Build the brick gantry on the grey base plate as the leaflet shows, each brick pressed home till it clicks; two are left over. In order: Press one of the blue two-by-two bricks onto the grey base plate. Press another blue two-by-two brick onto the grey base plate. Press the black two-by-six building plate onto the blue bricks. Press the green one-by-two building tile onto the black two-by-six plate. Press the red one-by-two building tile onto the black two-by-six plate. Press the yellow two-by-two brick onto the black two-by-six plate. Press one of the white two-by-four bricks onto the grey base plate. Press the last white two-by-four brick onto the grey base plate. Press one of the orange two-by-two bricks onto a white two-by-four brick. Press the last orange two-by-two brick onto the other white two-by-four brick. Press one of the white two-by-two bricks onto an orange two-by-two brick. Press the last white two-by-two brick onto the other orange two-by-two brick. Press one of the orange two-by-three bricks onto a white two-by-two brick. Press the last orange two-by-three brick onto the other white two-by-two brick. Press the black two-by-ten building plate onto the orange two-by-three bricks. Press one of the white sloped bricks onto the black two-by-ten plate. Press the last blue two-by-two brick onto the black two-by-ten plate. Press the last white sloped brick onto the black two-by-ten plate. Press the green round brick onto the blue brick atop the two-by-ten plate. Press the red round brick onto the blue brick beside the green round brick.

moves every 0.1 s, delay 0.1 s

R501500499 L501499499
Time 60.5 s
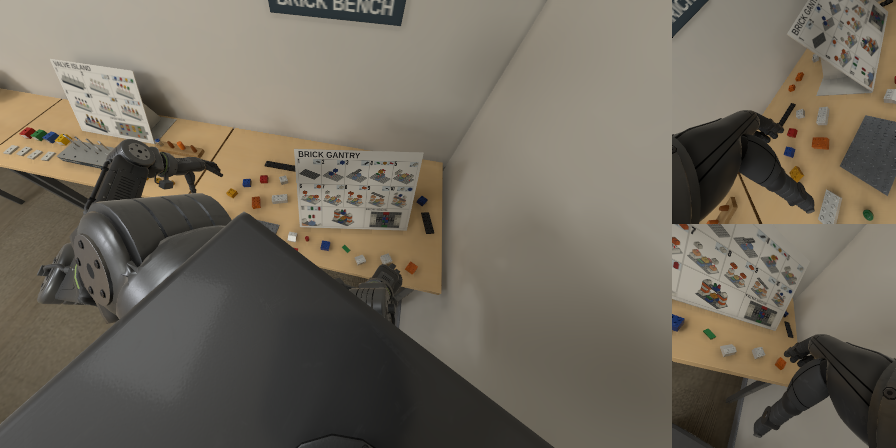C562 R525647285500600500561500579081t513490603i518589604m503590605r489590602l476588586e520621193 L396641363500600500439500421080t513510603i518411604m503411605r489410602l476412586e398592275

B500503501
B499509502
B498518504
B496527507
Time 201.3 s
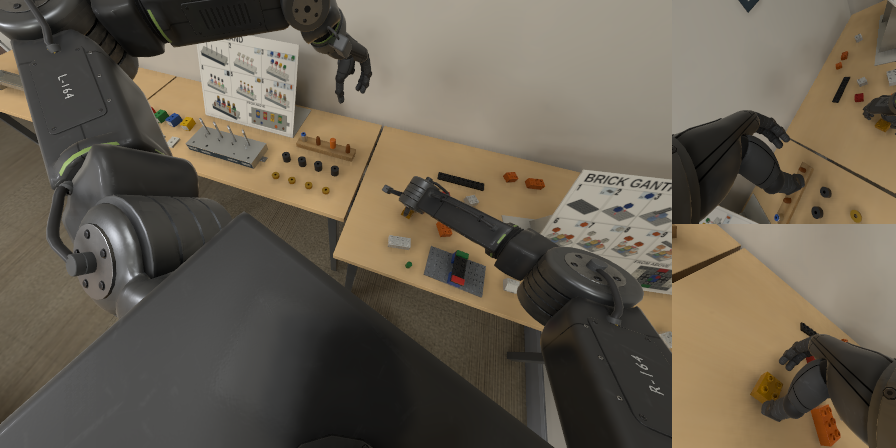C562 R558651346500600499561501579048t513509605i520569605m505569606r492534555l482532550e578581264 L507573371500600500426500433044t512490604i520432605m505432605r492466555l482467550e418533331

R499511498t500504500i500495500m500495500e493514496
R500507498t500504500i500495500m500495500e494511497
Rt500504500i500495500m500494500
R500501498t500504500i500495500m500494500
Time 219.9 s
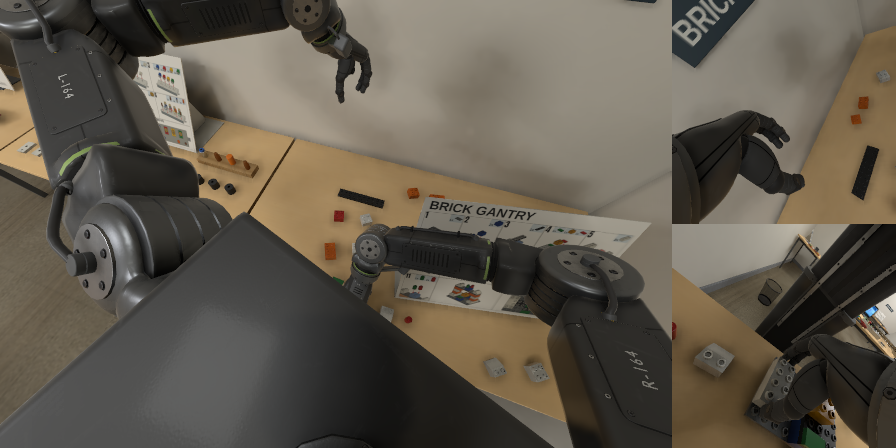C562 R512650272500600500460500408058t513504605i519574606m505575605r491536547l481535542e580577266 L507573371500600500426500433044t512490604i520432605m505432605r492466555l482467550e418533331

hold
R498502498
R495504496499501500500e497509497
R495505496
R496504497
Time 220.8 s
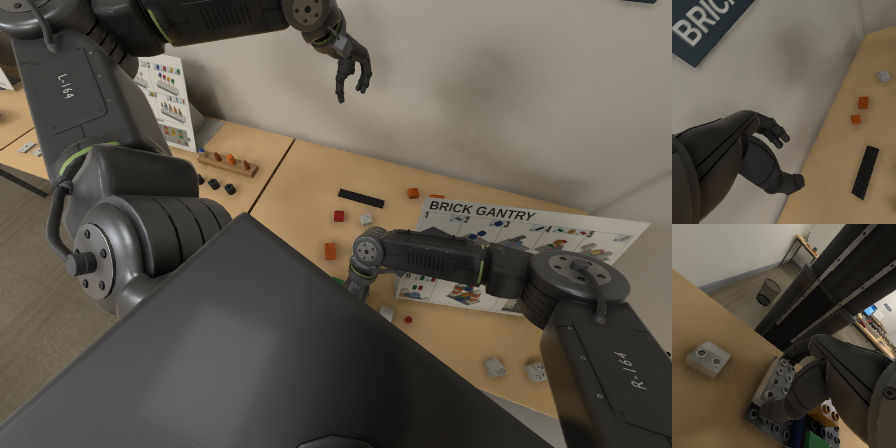C562 R511652272500600499459499409058t513504605i519574606m505575605r491536547l481535542e579580265 L507573371500600500426500433044t512490604i520432605m505432605r492466555l482467550e418533331

R498501497t500522498i499488499
R497501498e499507497
R498501500
R499501501
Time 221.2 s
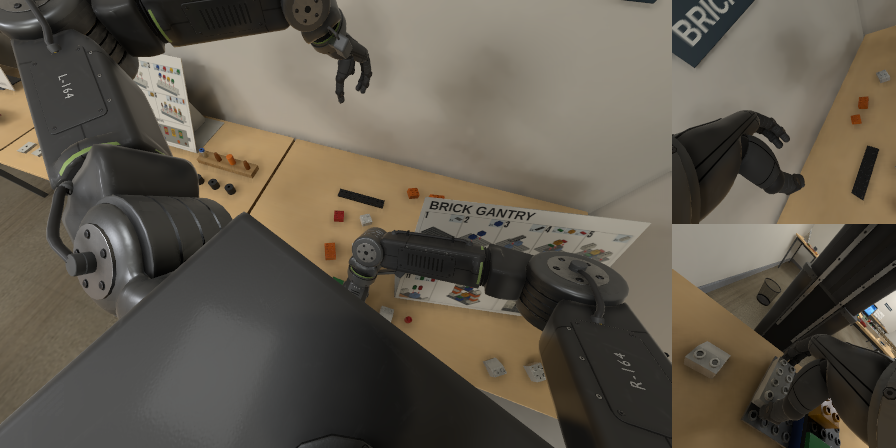C562 R510652271501600499459500409058t513503604i519574605m505574605r491536547l481535542e578581264 L507573371500600500426500433044t512490604i520432605m505432605r492466555l482467550e418533331

hold
R501502499
R501504498
R501506498
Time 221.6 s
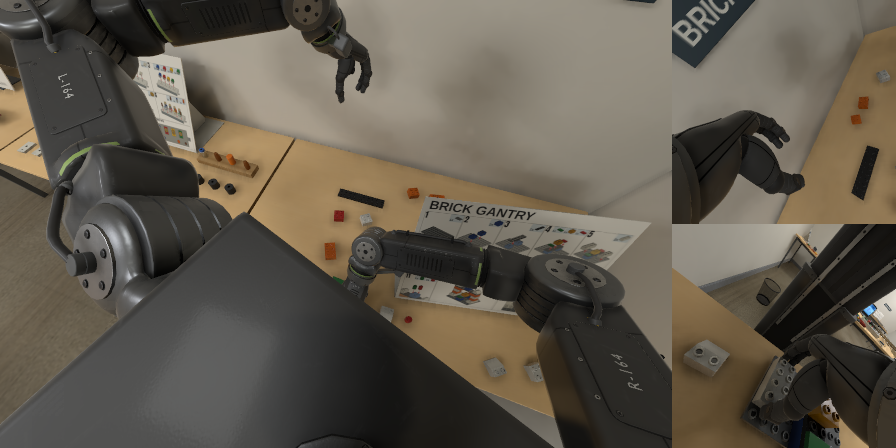C562 R510652272500600499459499409058t513503604i519574605m505574605r491536547l481535542e578582264 L507573371500600500426500433044t512490604i520432605m505432605r492466555l482467550e418533331

hold
R501505499
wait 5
R501506499t501536494i499483499m500484497l500499501
R501508499t503548486i499476497m500477494
R501510499t503549486
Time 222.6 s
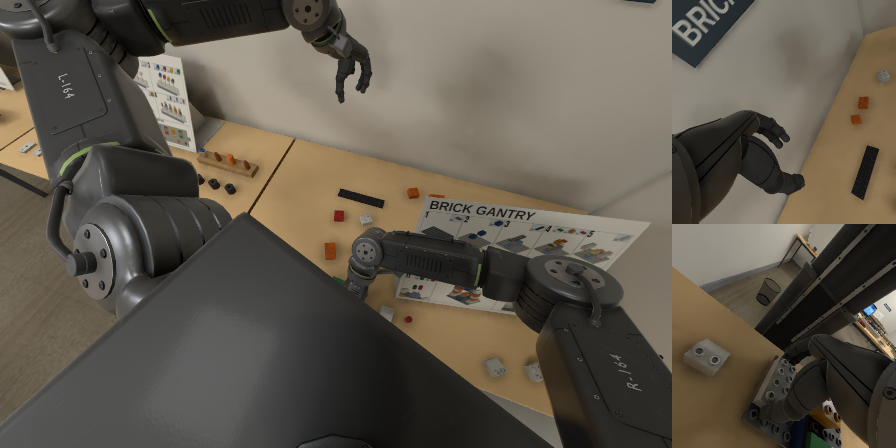C562 R510653272500600499459499409057t512503604i519573605m505573605r491536547l481535543e578582264 L507573371500600500426500433044t512490604i520432605m505432605r492466555l482467550e418533331

R501511499t504550484i499474496m499475494l501500500
R501512499
R501512498e497511495
Re498512494
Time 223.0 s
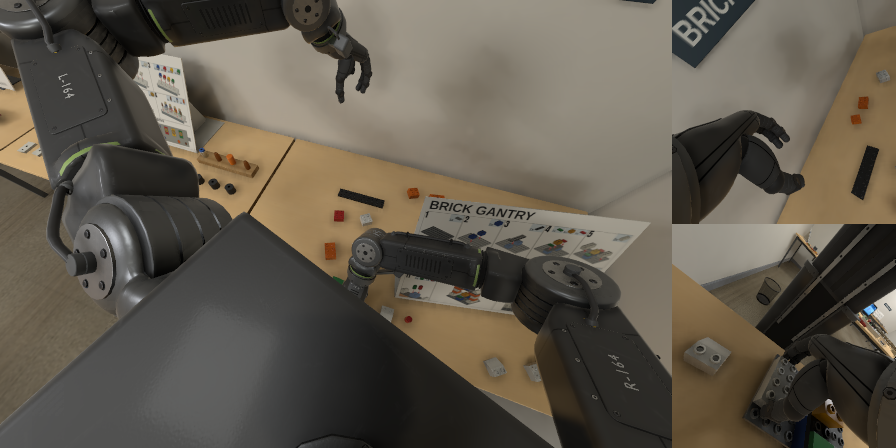C562 R510654272500600499459499409057t513504604i520573605m505573605r491536547l482535543e578583264 L507573371500600500426500433044t512490604i520432605m505432605r492466555l482467550e419533331

hold
hold
hold
hold
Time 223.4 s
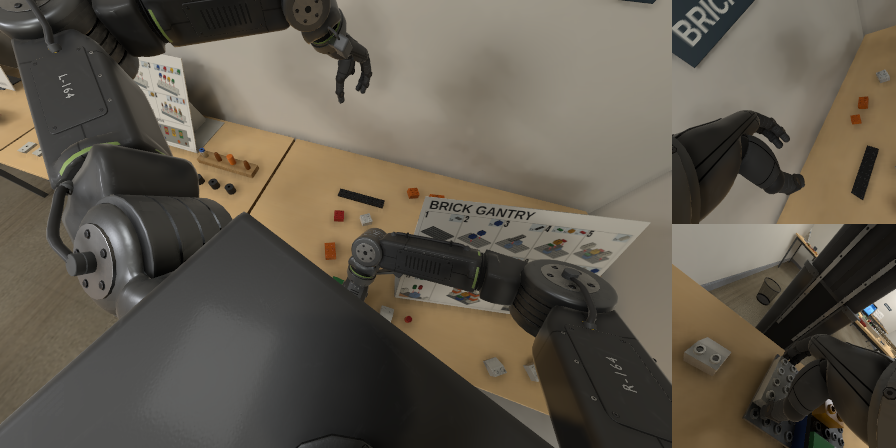C562 R510654272500600499459499409057t513504604i520573605m505573605r491536547l482535543e578584263 L507573371500600500426500433044t512490604i520432605m505432605r492466555l482467550e419533331

R501506499t502527496i499487499m500487498e499500501
R501501499t500501500i500500501m500499500e500495503
R501500498t500499500i500501500m500501500e500495503
R501500498t500498500i500501500m500501500
R501498498t500498500i500501500m500501501
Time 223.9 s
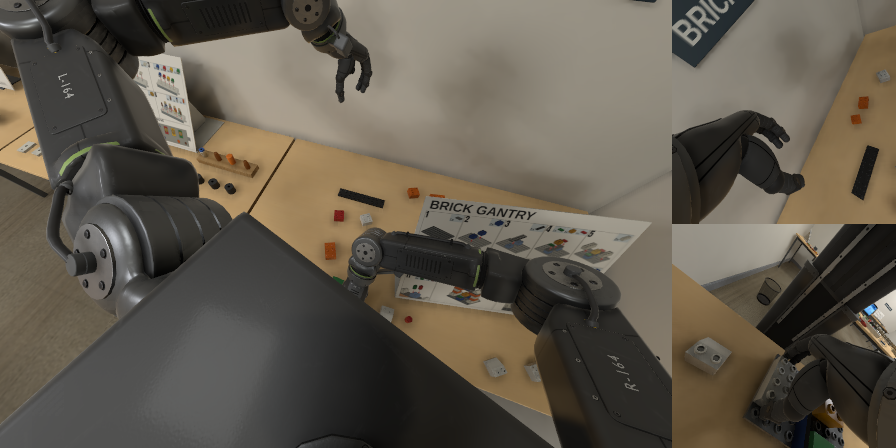C562 R510653271500600499459499409062t512501604i520575605m505575604r491536547l482535543e578583263 L507573371500600500426500433044t512490604i520432605m505432605r492466555l482467550e419533331

R501496499t500498500i500502500m500502501
R501490499t500492499i500508500m500508500r500498502l500500501e502492503
R500486499t500492500i500511500m500511500r500499503l500498505e503487505
R500482499t500495500i500507500m500508500r500498506e503485506
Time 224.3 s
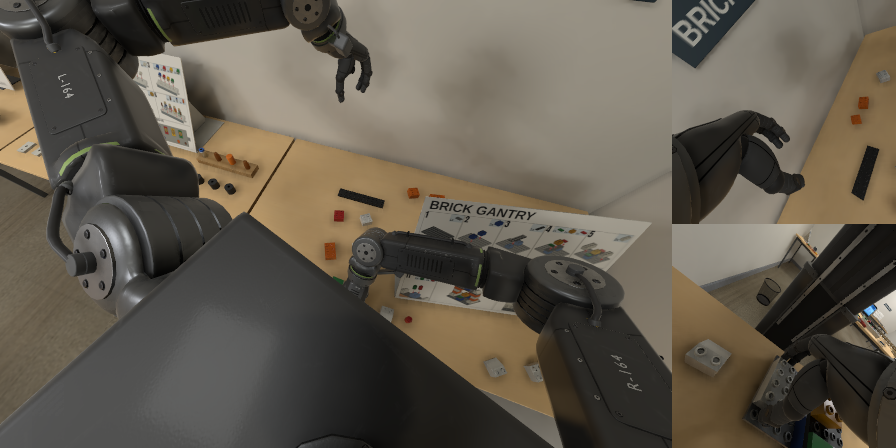C562 R511652272501600499459499409072t512496604i520581605m505580605r491535548l482535544e579581264 L507572371500600500426500433044t512490604i520432605m505432605r492466555l482467550e418533331

R500482498i500501500m500502500r500500504l500499502
R500487499t500502500i500497500m500498500l501500501
Rr500500502l501500501
Rl501499502
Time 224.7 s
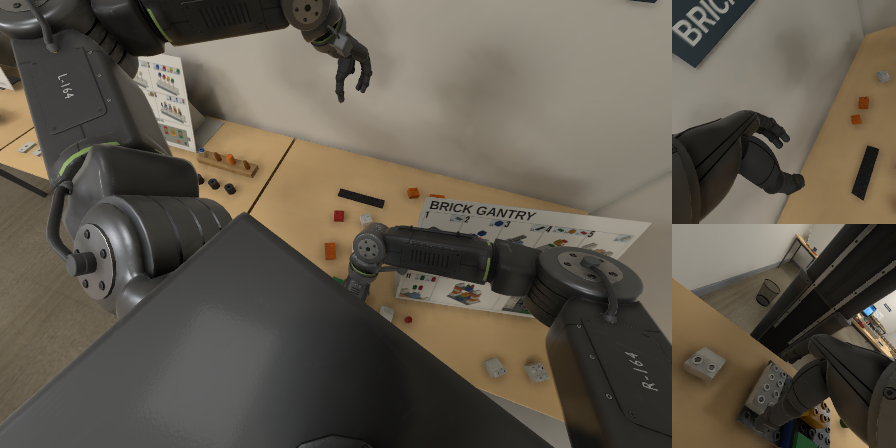C562 R511647271501600499459500409076t512494604i519581607m505585605r491535552l482533547e580577265 L507573371500600500426500433044t512490604i520432605m505432605r492466555l482467550e418533331

Rl500500501
Rr500500502l500500501
Rl500500501
R500496498500503500500t500507501i500501499m500494500e502495501
R500490499500508500500i500496499m500489500e507490500
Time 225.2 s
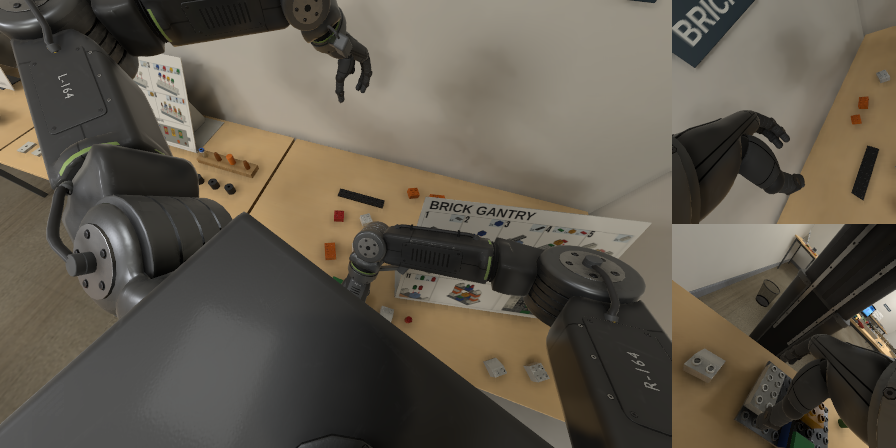C562 R510646271501600499458499409070t512497604i519580607m505581605r491534555l482532550e580577265 L507573371500600500426500433044t512490604i520432605m505432605r492466555l482467550e418533331

R501482500500516500500t500506500i500495498e515486497
R501476502500525500500t500504500m500495500e523486491
R502472505501532500500t500503500i501501499m500498500e528485487
R503470509500537501500t500504500i501498500e530484484
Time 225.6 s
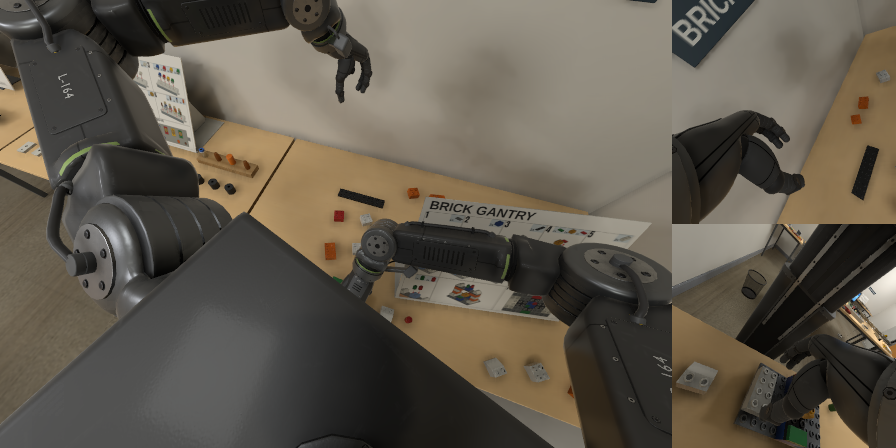C562 R511639272501600499438500421059t512502605i520575605m505574605r491534555l482532550e586572263 L507573371500600500426500433044t512490604i520432605m505432605r492466555l482467550e418533331

R504471513500539501500t501509500i500495500m500495499r500500499
R504473517500540501500t500501500i500498500m500499500r500499500
R504476521500539500500t500506500i500497500m500497500
R505479524500539500500t500498500i500501500m500502501
